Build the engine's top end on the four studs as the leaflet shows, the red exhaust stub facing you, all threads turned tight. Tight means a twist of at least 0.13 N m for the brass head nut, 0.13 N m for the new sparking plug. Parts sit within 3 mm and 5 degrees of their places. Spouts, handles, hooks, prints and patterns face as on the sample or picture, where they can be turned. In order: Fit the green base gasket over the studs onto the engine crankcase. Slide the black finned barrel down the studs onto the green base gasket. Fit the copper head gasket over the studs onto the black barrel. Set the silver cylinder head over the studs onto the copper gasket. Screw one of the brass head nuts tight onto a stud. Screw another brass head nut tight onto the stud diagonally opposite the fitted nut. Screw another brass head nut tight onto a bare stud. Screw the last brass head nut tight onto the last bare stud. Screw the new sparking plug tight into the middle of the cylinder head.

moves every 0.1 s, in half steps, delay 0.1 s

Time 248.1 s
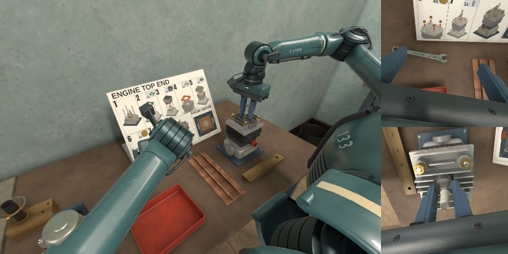C535 R550582390500600502422499562023e623527403 L475581346471570565592501540110e465549239

R500500500498394500500e497512503
R500500500500402500485
R500500500500440500500
R500500500500484500500
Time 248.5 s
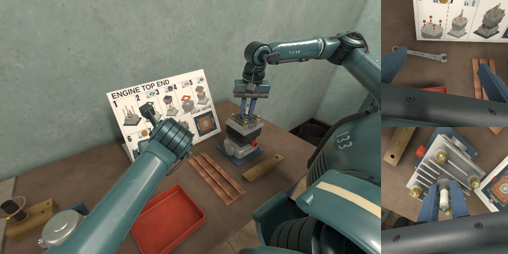C535 R550582390500600501400500504015e623529404 L475581346471570565592501540110e465549239

R500500500500528500500
R500500500500558500500
R500500500500570500500
R500500500500568500500
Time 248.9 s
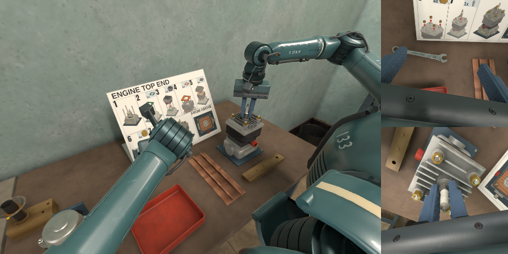C535 R550582390500600501406499535015e623528404 L475581346471570565592501540110e465549239

R500500500500544500500
hold
hold
hold
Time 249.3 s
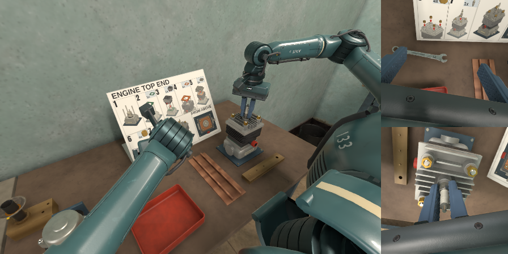C535 R549582390499600501415499553015e623527403 L475581346471570565592501540110e465549239

R500500500500544500500
R500500500500590500500e500478492
R500500500500612498500
R500500500500606498500
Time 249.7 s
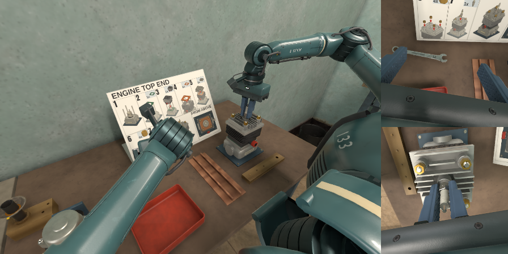C535 R549582390499600501443499582015e624525403 L475581346471570565592501540110e465549239

R500500500500568500500
R500500500500526500500
hold
R500500500500500500500
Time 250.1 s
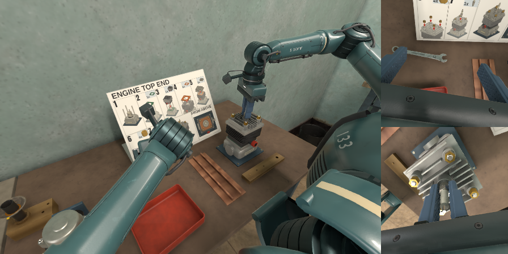C535 R549582390500600501480499598015e623523402 L475581346471570565592501540110e465549239

R500500500500508500500
R500500500500546500500
R500500500500586500500e501478490
R500500500502608500500
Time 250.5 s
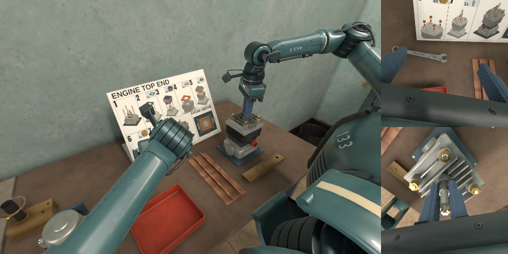C535 R549582390500600501512499599015e624521401 L475581346471570565592501540110e465549239

R500500500500606500500
R500500500500570500500
hold
hold
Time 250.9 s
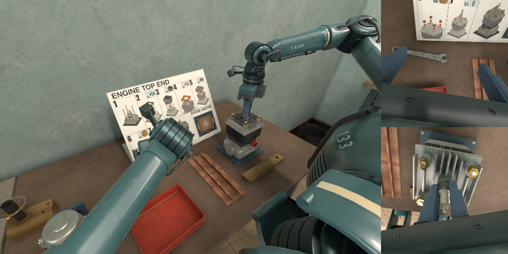C535 R549582390499600501557500582015e624518399 L475581346471570565592501540110e465549239

hold
R500500500500504500513
hold
hold
hold
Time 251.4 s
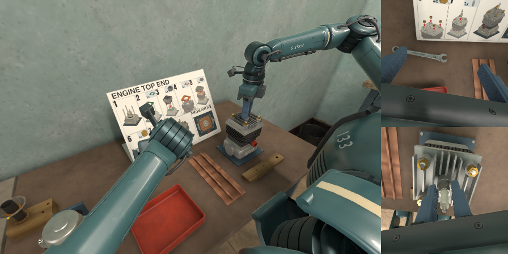C535 R549582390499600501558500581028e624518399 L475581346471570565592501540110e465549239

R500496500
R500486500
R500466500500498500500
R500444500
